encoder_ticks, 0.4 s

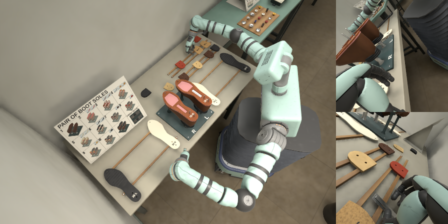R joints 68 70 -35 49 148 -107 -31, 601 -436 16, -20 9 -98, 49 87 -1, 11, tips 15 22 91, 15 56 92, 5 36 62. L joints 45 85 -15 92 155 -106 -39, 499 376 77, 0 0 -100, 0 100 0, 63, tips 13 -1 105, 18 -77 105, 3 -77 105. Torso joints 100. Base. Camera 513 680 1158, 11 -46 -88, -98 -22 -1
2822,2840,1646,2604,3727,825,1694,11,15,22,91,15,56,92,5,36,62,2558,3015,1879,3091,3811,841,1609,63,13,-1,105,18,-77,105,3,-77,105,100,0,0,2048

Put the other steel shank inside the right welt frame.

2805,2837,1651,2612,3719,842,1682,11,15,22,91,15,56,92,5,36,62,2558,3016,1879,3091,3811,841,1609,63,13,-1,104,18,-77,105,3,-77,105,100,0,0,2048
